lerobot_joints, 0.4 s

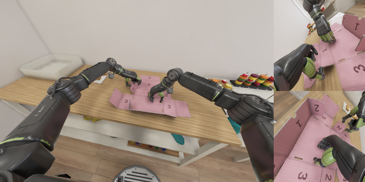R joints 81 26 -83 78 94 -69 -32, 526 -64 22, -3 -20 -98, 17 96 -20, 41, tips 15 19 124, 21 74 125, 4 75 125, -12 76 122, -28 78 109. L joints 80 26 -79 48 127 -68 -72, 612 101 64, 4 -25 -97, -11 96 -25, 32, tips 15 -15 108, 15 -80 110, 6 -44 74, -10 -40 66, -21 -39 59. Torso joints 381. Base. Head 8 43. Camera 100 13 495, 73 10 -68, 14 -99 0
{"right_j1.pos": 80.6, "right_j2.pos": 26.5, "right_j3.pos": -83.2, "right_j4.pos": 77.5, "right_j5.pos": 94.1, "right_j6.pos": -68.8, "right_j7.pos": -31.6, "right_grip.pos": 43, "right_thumb_x.pos": 15.2, "right_thumb_y.pos": 18.8, "right_thumb_z.pos": 124.1, "right_index_x.pos": 20.9, "right_index_y.pos": 74.1, "right_index_z.pos": 125.0, "right_middle_x.pos": 4.1, "right_middle_y.pos": 75.2, "right_middle_z.pos": 125.3, "right_ring_x.pos": -12.4, "right_ring_y.pos": 76.1, "right_ring_z.pos": 121.8, "right_little_x.pos": -27.7, "right_little_y.pos": 77.7, "right_little_z.pos": 109.0, "left_j1.pos": 80.2, "left_j2.pos": 26.0, "left_j3.pos": -78.6, "left_j4.pos": 48.3, "left_j5.pos": 126.8, "left_j6.pos": -67.6, "left_j7.pos": -72.1, "left_grip.pos": 33, "left_thumb_x.pos": 15.3, "left_thumb_y.pos": -15.3, "left_thumb_z.pos": 107.5, "left_index_x.pos": 15.2, "left_index_y.pos": -80.2, "left_index_z.pos": 110.1, "left_middle_x.pos": 6.0, "left_middle_y.pos": -43.5, "left_middle_z.pos": 74.2, "left_ring_x.pos": -9.9, "left_ring_y.pos": -40.0, "left_ring_z.pos": 65.9, "left_little_x.pos": -21.3, "left_little_y.pos": -39.1, "left_little_z.pos": 59.4, "t1.pos": 380.9, "forward.pos": 0.0, "left.pos": 0.0, "turn_left.pos": 0.0, "pan.pos": 7.9, "tilt.pos": 43.0}

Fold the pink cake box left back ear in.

{"right_j1.pos": 79.8, "right_j2.pos": 25.7, "right_j3.pos": -84.6, "right_j4.pos": 76.8, "right_j5.pos": 92.7, "right_j6.pos": -68.7, "right_j7.pos": -31.3, "right_grip.pos": 56, "right_thumb_x.pos": 15.2, "right_thumb_y.pos": 18.7, "right_thumb_z.pos": 123.8, "right_index_x.pos": 20.9, "right_index_y.pos": 99.6, "right_index_z.pos": 124.3, "right_middle_x.pos": 3.8, "right_middle_y.pos": 76.1, "right_middle_z.pos": 126.0, "right_ring_x.pos": -12.5, "right_ring_y.pos": 75.9, "right_ring_z.pos": 121.8, "right_little_x.pos": -27.7, "right_little_y.pos": 77.3, "right_little_z.pos": 109.0, "left_j1.pos": 80.6, "left_j2.pos": 22.2, "left_j3.pos": -80.7, "left_j4.pos": 48.7, "left_j5.pos": 127.3, "left_j6.pos": -64.0, "left_j7.pos": -69.6, "left_grip.pos": 33, "left_thumb_x.pos": 16.7, "left_thumb_y.pos": -15.2, "left_thumb_z.pos": 108.8, "left_index_x.pos": 15.1, "left_index_y.pos": -80.3, "left_index_z.pos": 110.1, "left_middle_x.pos": 6.0, "left_middle_y.pos": -43.5, "left_middle_z.pos": 74.3, "left_ring_x.pos": -9.9, "left_ring_y.pos": -40.2, "left_ring_z.pos": 65.6, "left_little_x.pos": -21.2, "left_little_y.pos": -39.4, "left_little_z.pos": 59.2, "t1.pos": 380.2, "forward.pos": 0.0, "left.pos": -0.2, "turn_left.pos": -0.1, "pan.pos": 7.8, "tilt.pos": 43.0}
